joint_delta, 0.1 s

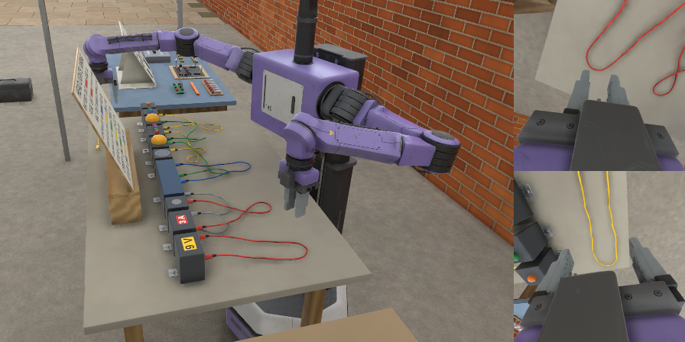R joints 121 68 46 53 -40 -103 -58, 493 -648 941, 0 1 -100, 94 -33 -1, 87. L joints 129 94 59 131 -46 -120 80, 365 359 947, 0 0 -100, 3 -100 0, 30. Torso joints 704. Base. Camera 1042 1059 1569, -54 -69 -47, -80 59 5

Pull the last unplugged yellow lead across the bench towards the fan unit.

R464498493506487558478491 L500498500499500501500500 B500500500
